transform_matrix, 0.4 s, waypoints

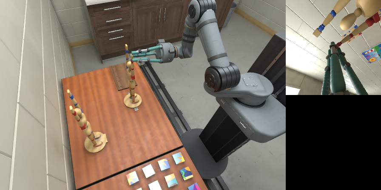R 475 -349 420, 99 -2 16, 16 2 -99, 22. Base. Camera 672 236 920, -23 -56 -79, -92 38 0
matrix: -0.021 0.162 0.986 0.475 -1.000 0.017 -0.024 -0.349 -0.020 -0.987 0.162 0.420; gripper: 0.022
base: 0.000 0.000 0.000

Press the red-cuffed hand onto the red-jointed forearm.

matrix: -0.021 0.146 0.989 0.477 -1.000 0.014 -0.023 -0.350 -0.017 -0.989 0.146 0.417; gripper: 0.000
